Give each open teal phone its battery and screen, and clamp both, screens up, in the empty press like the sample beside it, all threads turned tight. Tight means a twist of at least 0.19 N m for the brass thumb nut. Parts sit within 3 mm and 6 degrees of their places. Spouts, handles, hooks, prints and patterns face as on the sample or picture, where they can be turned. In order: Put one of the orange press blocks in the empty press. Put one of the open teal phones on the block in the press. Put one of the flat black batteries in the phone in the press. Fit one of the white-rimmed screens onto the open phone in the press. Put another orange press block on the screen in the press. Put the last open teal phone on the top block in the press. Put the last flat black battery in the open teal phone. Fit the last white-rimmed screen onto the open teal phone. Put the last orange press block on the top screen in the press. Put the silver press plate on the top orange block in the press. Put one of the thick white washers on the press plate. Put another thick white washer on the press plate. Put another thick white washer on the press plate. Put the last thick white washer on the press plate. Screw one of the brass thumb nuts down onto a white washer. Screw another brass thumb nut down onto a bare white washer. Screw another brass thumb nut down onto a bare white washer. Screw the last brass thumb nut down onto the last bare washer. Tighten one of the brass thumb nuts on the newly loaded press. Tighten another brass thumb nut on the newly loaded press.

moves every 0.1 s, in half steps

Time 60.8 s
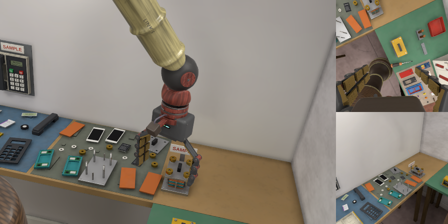C527 R516639437501600500586500448132e450495405

R497496498
B502501500
B506502500
B511504500
B517506500
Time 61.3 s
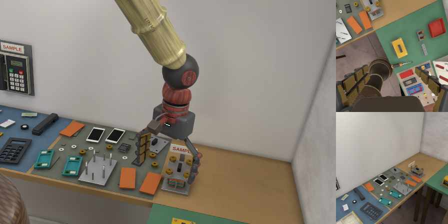C527 R516639439500600500586500448132e450495407

B523508500
R498498503 B528509500
B532511500
B535512500
B537513500
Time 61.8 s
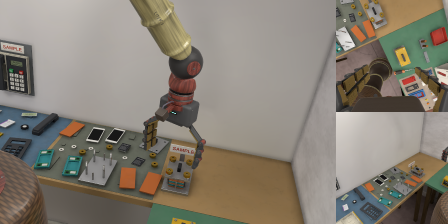C527 R520640457500600500586500448132e454495423

B539514500
B540515500
B541514500
B540513500
B537513500
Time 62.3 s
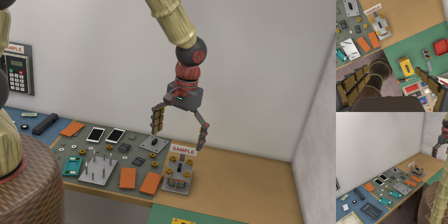C527 R525640479500600500586500448132e458495444

B534512500
B531511500
B527510500
B522508500
B517506500
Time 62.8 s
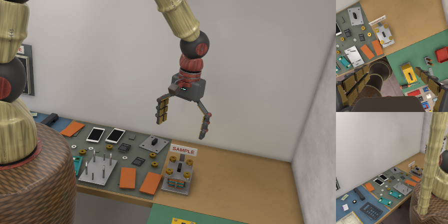C527 R528639494500600500586500448132e461495460

B511504500
B505502500
hold
hold
hold
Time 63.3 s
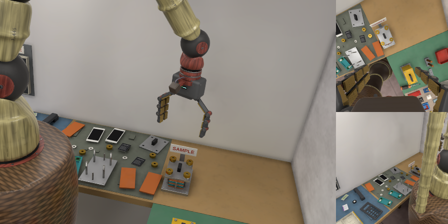C527 R528639495501600500586500448132e462495463

hold
R494496506
R489494507
R481492512500498500500
R473492517500496500500
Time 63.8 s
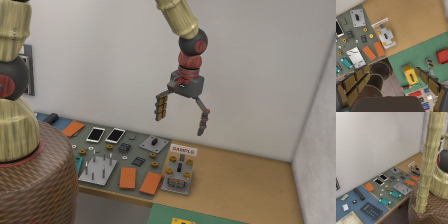C527 R526639497500600500586500449132e461494464

R464488525500494500500
R455486531500494500500
R447484540500494500500
R438484547500492500500
R432480554502490501500
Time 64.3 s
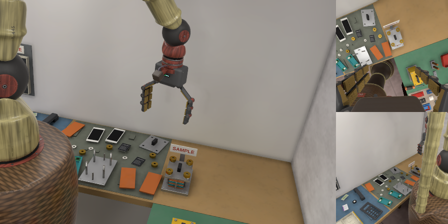C527 R513636508501600500589499455132e453492466

R423480561502490501500
R416478564502490501500
R412476568500488500500
R412476568501488503500
R413476569501488503500
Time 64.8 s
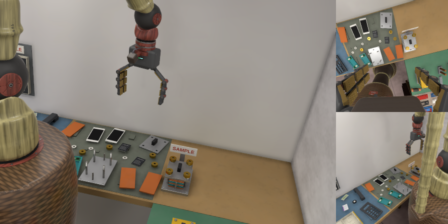C527 R491631525501600499593499464132e441488470

R415476570501488503500
R413476569502488501500
R417478566502488501500
R420480561501488503500
R429482555502490504500
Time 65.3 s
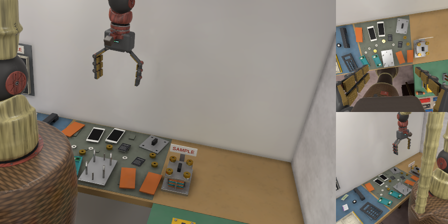C527 R469626543501600499597498474132e432487474

R439482550502492504500
R449484541501494503500
R456486534501494503500
R465490526501494503500
R474490519
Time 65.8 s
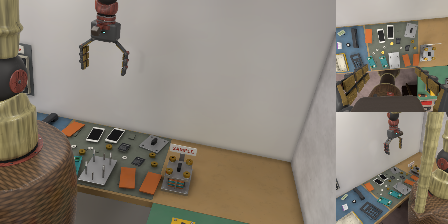C527 R457623554500600499598499480132e428487478

R483492513502498501500
R489494507
hold
hold
hold
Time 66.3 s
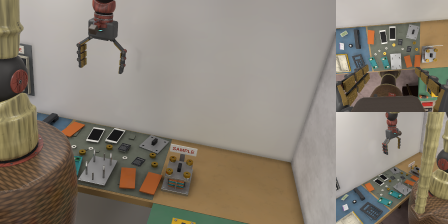C527 R454622555500600500598500480132e427487478

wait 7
R500496496
R501494494
hold
hold
hold
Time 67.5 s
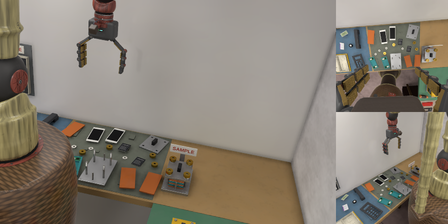C527 R455622555500600500598500480132e427487478

hold
hold
R500496496
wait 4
R501502498
R501512498e504518509
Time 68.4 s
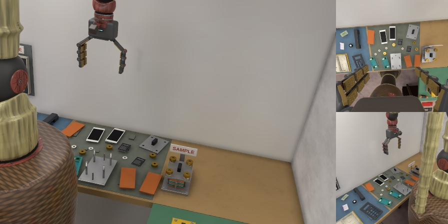C527 R455622555500600500598500480132e427487478

R500524496e503532507
R500536496e503542507
R500542496e504544509
R500546496e504546512
R500542496e504544509
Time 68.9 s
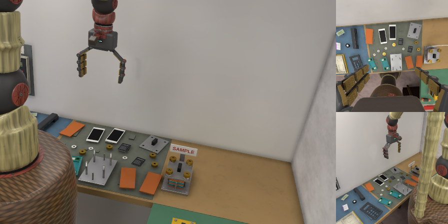C527 R454633555500600500598500480132e427497479

R501538498e502542508
R501534498e503540507
R500532496e503540507
R500532496e501540506
R500536496e503542507
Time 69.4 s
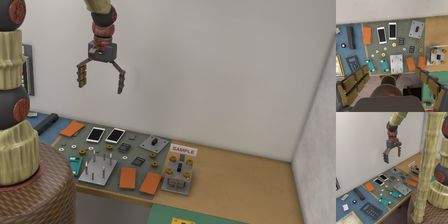C527 R454643555500600500598500480132e427507479

R502536497e502542508
R501536498e503540507
R501534498e503540507
R500534496e501540506
R500532496e501540506
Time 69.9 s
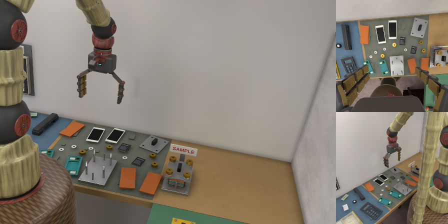C527 R455653555500600500598500480132e427517479

R500534496e503540507
R499532497e503540507
R501532498e503540507
R501532498e503540507
R500534496e503540507
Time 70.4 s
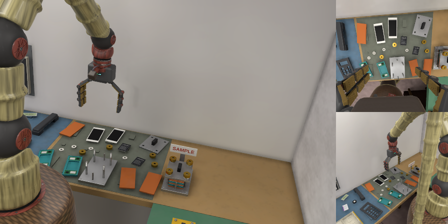C527 R455663555500600500598500480132e427527479

R500534496e503540507
R499534497e503540507
R501530498e501538506
R501520498e500534500
R502508497e498524499
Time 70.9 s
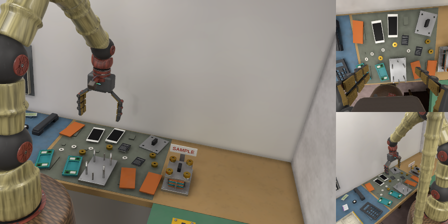C527 R455671555500600500598500480132e427536478

Re501510503
hold
hold
hold
hold
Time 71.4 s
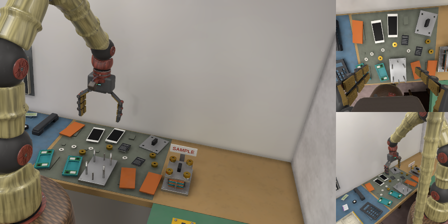C527 R455672555500600500598500480132e427537478

hold
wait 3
R495496504500500500460
R488496512500500500460
R478498524500502500460
R468500537500504500500
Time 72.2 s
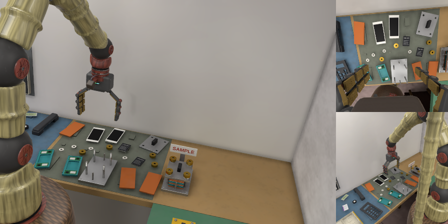C527 R452672558500600499598500479130e426538480

R456504553502506501460
R446512565502506501460
R438528575502508501460
R431546582502510501460
R430566584503510499467
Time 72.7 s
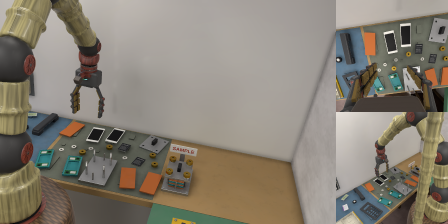C527 R437678576500600499596500473088e423544495

R430580584503508499500
R434588577502508501500
R441588569502508501500
R451576557504506500500
R463560545504504500500
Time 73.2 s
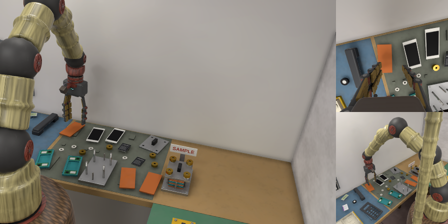C527 R421700596501600499594499466065e417562517

R475538529
R486522515502502501500
R494506506
hold
hold
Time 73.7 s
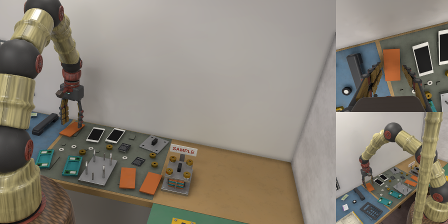C527 R417707601501600500593499464065e415567522

R502496497502500501500
hold
hold
hold
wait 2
R501502498
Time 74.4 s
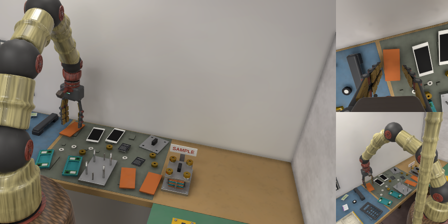C527 R417707601500600500593500464065e415567522

R501508498
R499516497
R499520497
R500518496
R502512497
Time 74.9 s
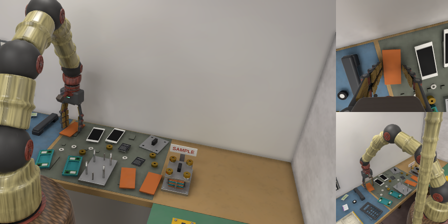C527 R417712601500600500593500464065e415570524

hold
hold
R499496497501500498489
hold
hold
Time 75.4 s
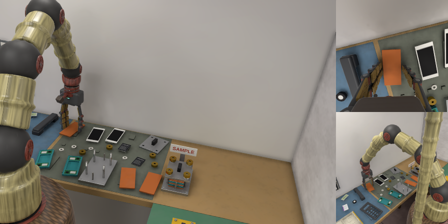C527 R417712601501600500593499464062e415570524

hold
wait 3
R501498498500500500496
hold
hold
hold
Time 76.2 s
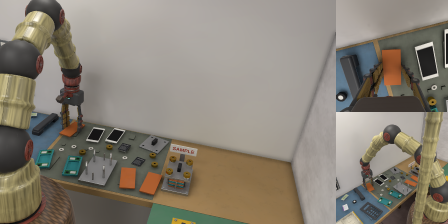C527 R417712601501600500593499464056e415571524

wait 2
R500494496
R500490496
R505480491
R509472485
R516464470502498501500
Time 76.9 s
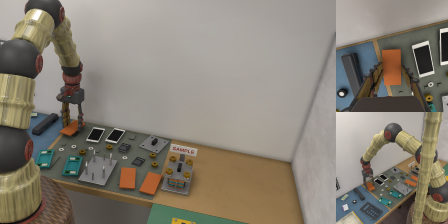C527 R418709599501600501593499464056e415568522

R524458456500496500500
R535454439500496500500
R543452426497494501500
R551456414497494501500
R556462408498494499500
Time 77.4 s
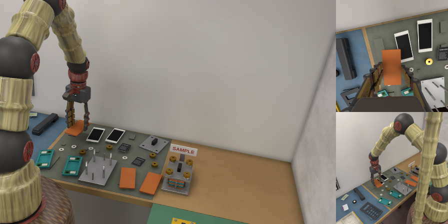C527 R429698581500600501595500469056e420555509

R557472403498492499500
R558480402498492499500
R558488402498492499500
R557492403498492499500
R557496403498492499500
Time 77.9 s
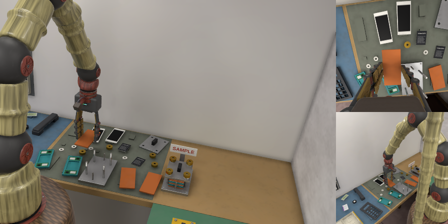C527 R444695556501600501597500476056e426546492

R556496405498494499500
R553498410498494499500
R548498417498494499500
R541498434498494499500
R532498447
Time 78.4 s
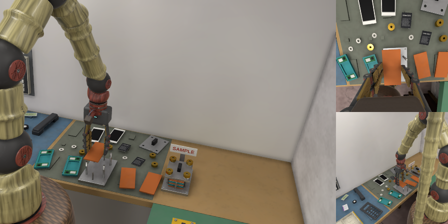C527 R456695536501600501598500482056e430541479

R522498464498498499500
R514498478
R506496490
hold
hold
hold
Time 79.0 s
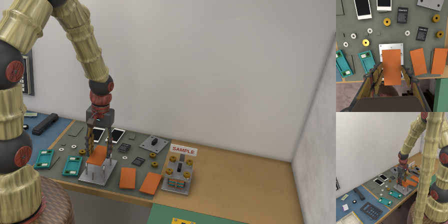C527 R459695532501600500598499482056e431540477

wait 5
R500500496
R500504496500498500500
R502510497
R501514498
R501520498
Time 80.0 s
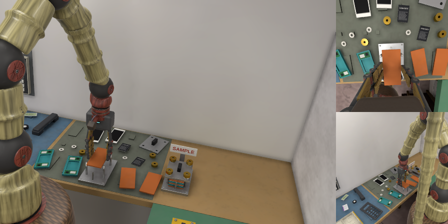C527 R459698532501600500599499483056e432542479

R501524498
R501530498
R499534497
R500534496
R500528496
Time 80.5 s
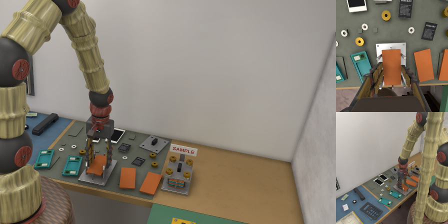C527 R459707532501600500599499483056e435546485

R499522497
R499516497
R501510498
R501506498500500500510
R501500498500500500506
